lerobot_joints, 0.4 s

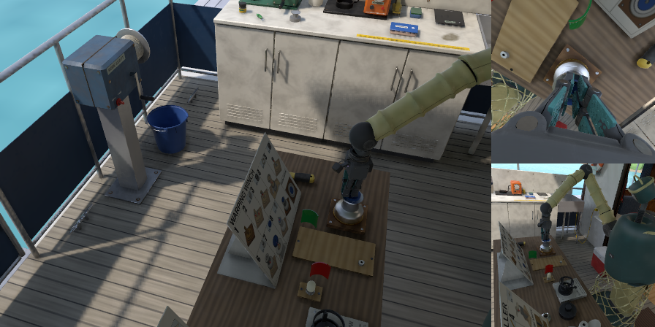R joints 159 34 11 118 -45 -54 7, 627 -325 963, 1 1 -100, 38 -93 -1, 9. Torso joints 510. Camera 654 686 1960, 24 -70 -68, -95 -32 0
{"j1.pos": 159.1, "j2.pos": 33.8, "j3.pos": 11.2, "j4.pos": 117.7, "j5.pos": -44.8, "j6.pos": -53.8, "j7.pos": 7.1, "grip.pos": 8, "t1.pos": 510.1}

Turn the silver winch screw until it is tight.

{"j1.pos": 161.1, "j2.pos": 22.3, "j3.pos": 1.0, "j4.pos": 117.5, "j5.pos": -29.9, "j6.pos": -46.4, "j7.pos": 46.0, "grip.pos": 0, "t1.pos": 509.6}
